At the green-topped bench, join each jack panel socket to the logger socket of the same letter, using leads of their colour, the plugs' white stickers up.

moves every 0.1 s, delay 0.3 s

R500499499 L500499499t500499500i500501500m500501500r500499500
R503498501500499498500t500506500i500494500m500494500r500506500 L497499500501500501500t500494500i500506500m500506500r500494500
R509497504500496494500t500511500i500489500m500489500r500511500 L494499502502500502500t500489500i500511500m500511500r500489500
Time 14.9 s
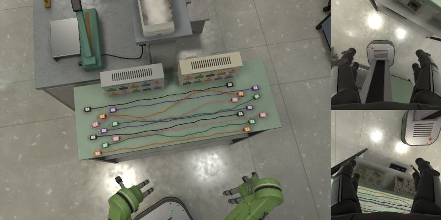C576 R582753235500600500415500447126t518426647i518574647m482574647r482426647e534709178 L470752226500600500585500553126t518574647i518426647m482426647r482574647e456704152

R516494510501493489500t500504501i500494502m500494502r500506502 L483497509505500506500t500496501i500506502m500506502r500493502
R523490517501491485500t500512503i500481504m500481504r500519504 L469494519510500512500t500488503i500519504m500519504r500481504
R530483526502489481500t500500499i500498499m500498499r500502499 L460491524513500515500t500500499i500503499m500503499r500498499
R536476534503488478500i500502498m500502498r500498498 L458488524513500516500i500499498m500499498r500501498
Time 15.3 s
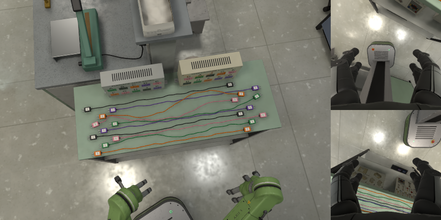C576 R585752237506600500418505444115t518434647i518565647m482565647r482435647e535710178 L468752228497600502585501553115t518566647i518434647m482434647r482566647e456704152

R537467541504486475500t500498498i500506497m500506497r500494497 L457483524514500518500t500502498i500494497m500494497r500506497
R536459546504485471500t500508501i500490501m500490501r500510501 L455478525515500519500t500492501i500510501m500510501r500490501
R530453544503484469500t500520502i500471501m500471501r500529501 L454473524515501520500t500481502i500527501m500527501r500473501
R520451539503485470500t500499499i500502499m500502499r500498499 L455469522515501521500t500501499i500497499m500497499r500503499
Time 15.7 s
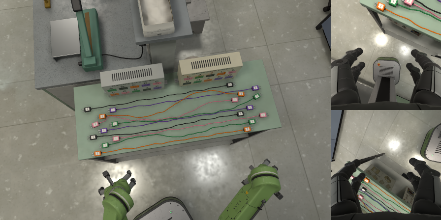C576 R600744250534594506433529431110t518436647i518562648m482562648r482438648e539712184 L450748238476595519583510554109t518564647i518439647m482439647r482561647e455706152

R511450533502485470500 L457465520515501521500
R504450528501485470500 L460463518514501521500
R497447526500485470500t500496500 L464460516513502521500t500504500
R491442527500486469500 L467457514513502521500
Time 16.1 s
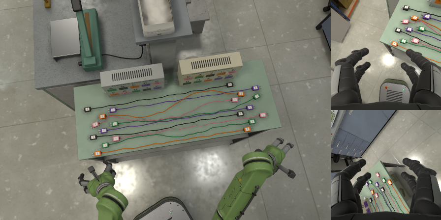C576 R612724269567571521468553421090t518445648i518550649m482550649r482450649e542713192 L430735250451578538579522557091t518556647i518449648m482449648r482551648e454708152

R485441526501486469500 L469453513513503521500
R480442525501486470500 L472449512513504523500
R475443522501487470500 L476449509512503523500
R469443519502488471500 L481451506511503522500
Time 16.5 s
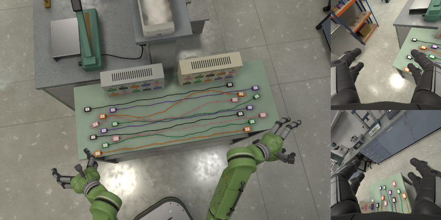C576 R610699282585537537511557419108t518437647i518562647m482562647r482438647e540715194 L414717257432552552572535560109t518563647i518438646m482438646r482562646e453709152

R463445517502488471500 L486449505511505523500
R459445516502488471500 L489446504510506525500
R456449513502489472500 L494443503510506526500
R455454509503490474500 L499444502509506526500
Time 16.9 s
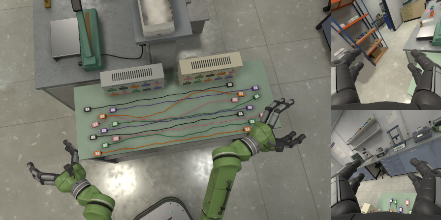C576 R599674292585499553548546425109t518437647i518562647m482562647r482438647e538716194 L404695262424518562562547563109t518563647i518438646m482438646r482562646e452711152

R451457507503490474500 L505448501507507526500
R446457505503490472500 L511452499506508526500
R441460502503490471500 L516456498505508527500
R438463499503491471500 L520459498503508529500
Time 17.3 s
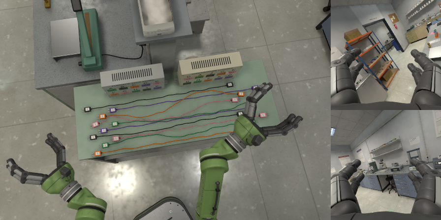C576 R579652298569467565572524435109t518437647i518562647m482562647r482438647e536717194 L403670264429482569547560565109t518563647i518438646m482438646r482562646e451713151

R438469497503492472500 L523464498501508529500
R440474495503492473500 L526472499499507527500
R440479494502492473500 L526481499498507527500
R437483492502493472500 L527487499496506527500
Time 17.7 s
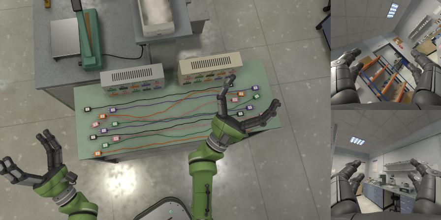C576 R553635300541441570584493446109t518437647i518562647m482562647r482438647e534718194 L411650264451454574527572563109t518563647i518438646m482438646r482562646e449714150

R434488489503494470500 L526494500493505527500
R434492488503494470500 L525500501492504527500
R434499487503495468500 L520507502490502526500
R432506487503497465500 L516511503490500524500
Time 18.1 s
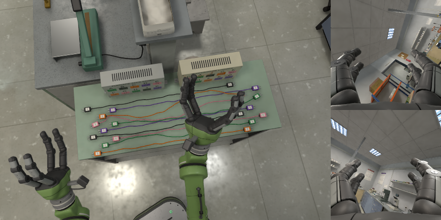C576 R525627297507430571580462453109t518437647i518562647m482562647r482438647e533718193 L423643265479444580502582558109t518563647i518438646m482438646r482562646e448714148

R438513488502499465500 L510517503488498524500
R447518490501500467500e501492492 L506523504486496525500e499494493
R455525491501502468500e501496495 L501526503485495525500e499498496
R459533493500504466500e500502498 L495529502484494523500e499499496
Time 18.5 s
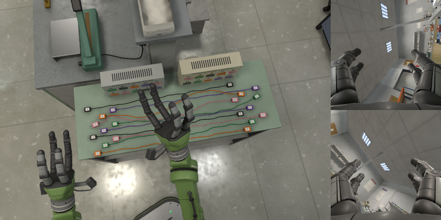C576 R499627293475431568560434455109t518437647i518562647m482562647r482438647e532718192 L431646267498451587475585547109t518563647i518438646m482438646r482562646e448709144

R465538496499505466500 L490530501484493520500e499500497
R473538498499505468500 L485530500484492518500e499502498
R478539500499505468500 L481532497482492517500e499505500
R483543502498506466500 L478535493481491516500e498509501
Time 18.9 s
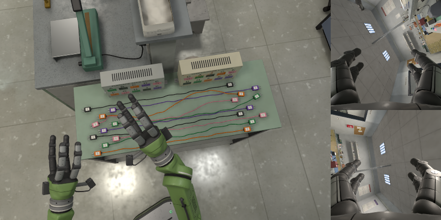C576 R476641289445453569515413452109t518437647i518562647m482562647r482438647e532717189 L432660269505476597439576522109t518563647i518438646m482438646r482562646e448707141

R488545502497506466500e501491496 L474537488479491515500e498509500
R492544501495505468500e501489495 L471540483477491513500e499505500
R495547496493503468500 L471540477476492511500
R497553490491500467500 L474541471475493508500
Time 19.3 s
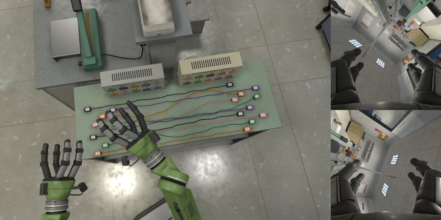C576 R466660290436484575468417455109t518437647i518562647m482562647r482438647e532715186 L422675268495503600420560494109t518563647i518438646m482438646r482562646e447709140

R500553486490498468500e499498500 L476539467475493505500e500500495
R505549484489497470500e498498502 L478535464476493504500e499502497
R510546482489496470500e498499503 L480532462477494504500e500501497
R515545479489495470500e498498502 L482530459477495503500e500499496
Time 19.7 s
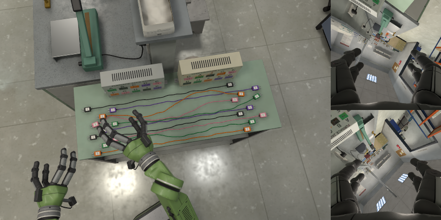C576 R464680289439517577434434462109t518437647i518562647m482562647r482438647e533712184 L411692259483532593415543470109t518563647i518438646m482438646r482562646e447710138

R520544475488493470500e498499502 L484529454476496502500e500499495
R523540471488490470500e498498502 L487526450476497502500e501498494
R521533471489488472500e498498502 L492522452478500501500e501499494
R517525474490487477500e498497503 L497517457480502500500e500500496
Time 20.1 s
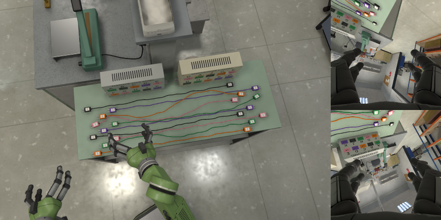C576 R470704280453558567412468465109t518437647i518562647m482562647r482438647e532712184 L401709239472563572417522449109t518563647i518438646m482438646r482562646e447711136

R512517481492489484500e498497502 L500512467484503500500e501499497
R508511487495492490500e499498502 L502508477489503500500e501499498
R504505493497495495500e499500502 L502504488494503500500e500499498
R502502497 L502501495e499499500
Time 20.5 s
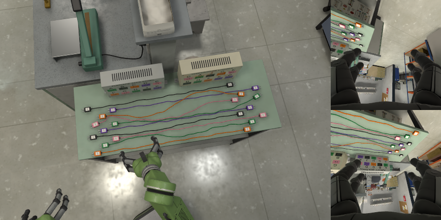C576 R479718268469581550412496452109t518437647i518562647m482562647r482438647e532711184 L397719219470581550417504444109t518563647i518438646m482438646r482562646e448711133

Le499499501
hold
hold
hold
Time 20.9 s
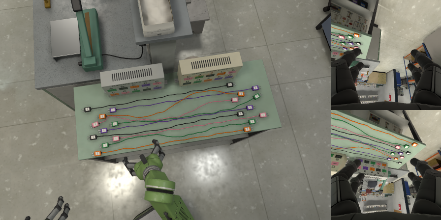C576 R480720266472585545415500447109t518437647i518562647m482562647r482438647e532711184 L398720214472585545415500447109t518563647i518438646m482438646r482562646e448711132

R500499498
L501499499
R501499498 L501499498
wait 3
B502497497
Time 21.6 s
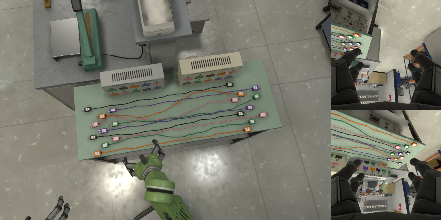C576 R480720266472585545415500447109t518437647i518562647m482562647r482438647e532711184 L398720214472585545415500447109t518563647i518438646m482438646r482562646e448711132

B508489487
B516478475
B523467464
L505500508499500500500 B528459455
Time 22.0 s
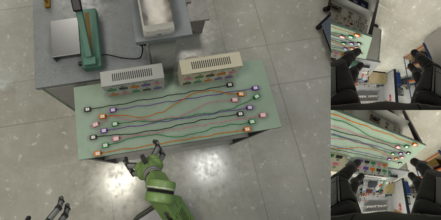C576 R481720266472585545415500448109t518437647i518562647m482562647r482438647e532711184 L398720214472585545415500447109t518563647i518438646m482438646r482562646e449711132

B532452447
R502501503 B534449443
B534448442
B533450445
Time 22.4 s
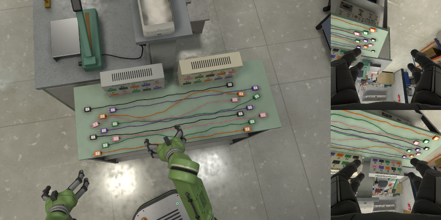C576 R504720285478584549409500458109t518437647i518562647m482562647r482438647e543711196 L416720243478585548409500458109t518563647i518438646m482438646r482562646e455711152

B530455450
B526462457
R498498497500500499500 B520470466
B513480478
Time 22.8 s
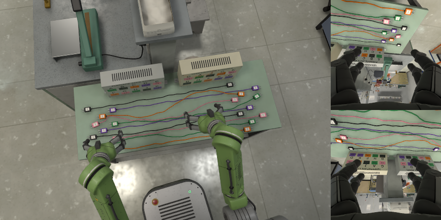C576 R542720307486585551403500474109t518437647i518562647m482562647r482438647e565711212 L448720282486585551404500474109t518563647i518438646m482438646r482562646e470711184

B506492490
hold
hold
hold
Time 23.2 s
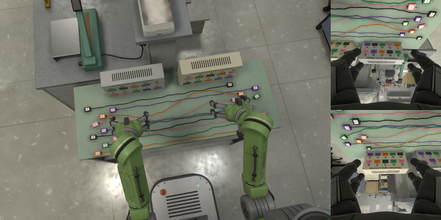C576 R564721316491585552402500483109t518437647i518562647m482562647r482438647e580711220 L468720299490585552402499483109t518563647i518438646m482438646r482562646e483711202

hold
hold
hold
hold
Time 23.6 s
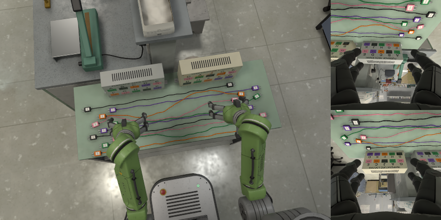C576 R561720314492585553401501483109t518437647i518562647m482562647r482438647e580711220 L465720297491585552402500483109t518563647i518438646m482438646r482562646e483711203

hold
hold
R504501500501502500500t500503500i500498500m500498500r500502500 L496501498501497500500t500496500i500503500m500503500r500497500
R511504503501505500500t500509500i500492500m500492500r500508500 L494504500501493500500t500491500i500509500m500509500r500491500
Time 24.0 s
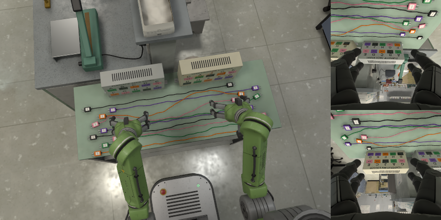C576 R563720316491585552401500483109t518437647i518562647m482562647r482438647e580711221 L467720299491585552402500483109t518563647i518438646m482438646r482562646e483711203

R519506506501508500500t500512500i500488500m500488500r500512500 L492507501502489500500t500487500i500513500m500513500r500487500
R524508508502510501500t500510500i500488500m500488500r500512500 L491509501503486501500i500513500m500513500r500487500
R528510510503512500500i500488500m500488500r500512500 L489511501503484502500i500513500m500513500r500487500
R530511510504514500500t500504500i500488500m500488500r500512500 L487511501503482502500t500497499i500513500m500513500r500487500
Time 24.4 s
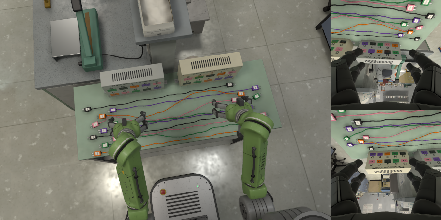C576 R566721316494584553401501488098t518443647i518557647m482557647r482443647e580712220 L465721298487584552403500476097t518557647i518443646m482443646r482557646e483711203

R530511510504515500500t500504500i500488500m500488500r500512500 L487511500503482501500t500496499i500513500m500513500r500487500
R530511511504515499500t500507500i500488500m500488500r500512500 L488511500503482501500t500493500i500512500m500512500r500488500
R529512511503515499500t500508500i500488500m500488500r500512500 L488511501503482502500t500491500i500512500m500512500r500488500
R528512511503515499500t500509500i500489500m500489500r500511500 L488512502502482502500t500490500i500505500m500505500r500495500
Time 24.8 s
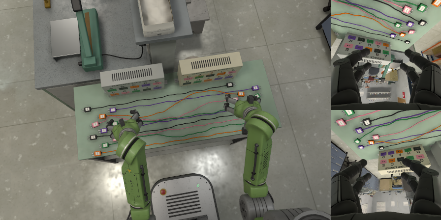C576 R578726321503582557400500507075t518452647i518542647m482542647r482458647e580714220 L459726299473582551412500453073t518548646i518459646m482459646r482541646e483714201

R527512511503515499500t500511500i500495500m500495500r500505500 L489512503502482502500t500488500i500505500m500505500r500495500
R525512511504514498500t500512500i500496500m500496500r500504500 L490512503502482503500t500488500i500504500m500504500r500496500
R524512510504514498500t500501500 L490511502502483503500t500498500i500505499m500505499r500495499
R524512510503515498500t500506498i500487497m500487497r500513497 L490511502502483503500t500491498i500518496m500518496r500482496
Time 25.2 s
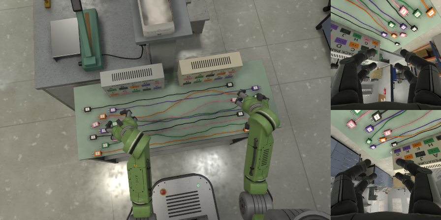C576 R591731327517579558404500529051t518462647i518529647m482529647r482471647e581717222 L453731300458579544428500431051t518537646i518470646m482470646r482530646e483716203

R522511510503515498500t500504499i500499500m500499500r500501500 L491512503502482503500t500497500i500500501m500500501r500500501
R520512511503515498500t500508498i500493498m500493498r500507498 L491512504502482503500t500492499i500508498m500508498r500492498
R518512511503514498500t500514497i500485495m500485495r500515495 L491512504501482503500t500500501i500492502m500492502r500508502
R517512511503514498500t500501501i500504501m500504501r500496501 L492512505501482503500t500501501
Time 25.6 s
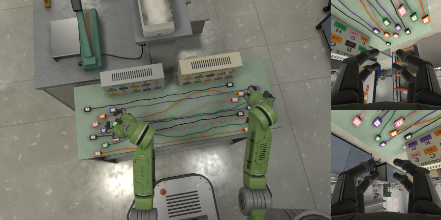C576 R602737332532576556413500549036t518470646i518522645m482522645r482478645e581719225 L449737301444576533449500414030t518527645i518481645m482481645r482519645e484716207

R515512510503515498500 L493512506501482503500
R513512510503515497500 L493512506501483503500
R510512511502514497500 L494512506501483503500
R508512510502514498500t500499500 L495512506501483503500
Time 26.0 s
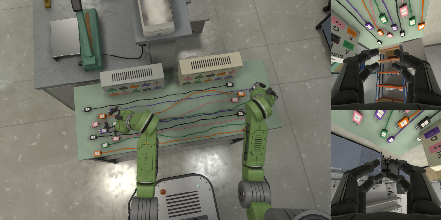C576 R611742337545573551425500566023t518478645i518517645m482517645r482483645e581720231 L445742303434573517474500403034t518525646i518476646m482476646r482524646e484716216

R505511509502512498500 L496511507501484502500
R502509507502510498500 L497510507500485502500
R500505504501507498500 L498507505500489502500
R500503502501505499500 L499505503500493501500
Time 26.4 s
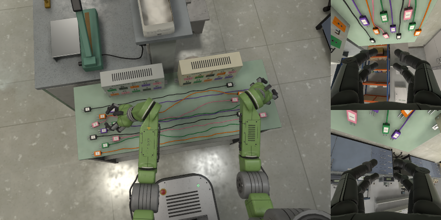C576 R615748342558570542441500581035t518474647i518526647m482526647r482474647e581720239 L442748306428570500500500400036t518526647i518474647m482474647r482526647e485714228

R500501500
R499500499
R499499499500500500500
hold
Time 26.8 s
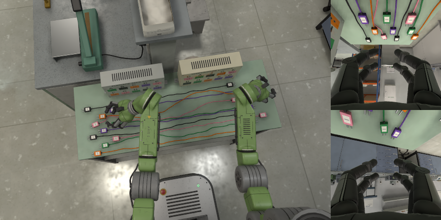C576 R616750344563568537450500586036t518474647i518526647m482526647r482474647e580719244 L441751308427568489515500401036t518526647i518474647m482474647r482526647e485711237

L500500500
R500504499e500506501 L500504500e500505502
R500511499e500513501 L500512499e500513501
R500518499e500520501 L500519498e500520501
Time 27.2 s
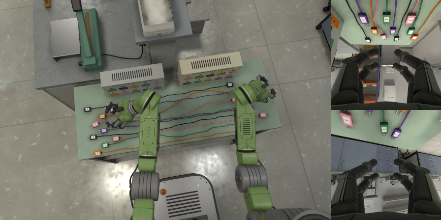C576 R616750344563568537450500586036t518474647i518526647m482526647r482474647e579719244 L441751308427568489514500401036t518526647i518474647m482474647r482526647e485711237

R500523499e500523501 L500524499e500523501
R500528499e500525501 L500528499e500525501
R500526499e500524501 L500526499e500524501
R500522499e500523501 L500522499e500523501
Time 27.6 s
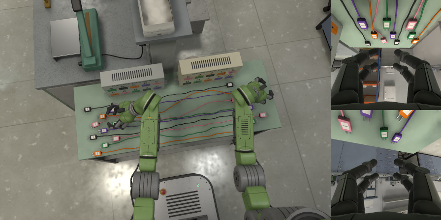C576 R616757344563568537450500586036t518474647i518526647m482526647r482474647e579724244 L441757308428568489514500401036t518526647i518474647m482474647r482526647e485716237

R500521499e500522501 L500520499e500522501
R500518498e500521501 L499518499e500521501
R499511498e500516502 L499511499e500516502
R499503499
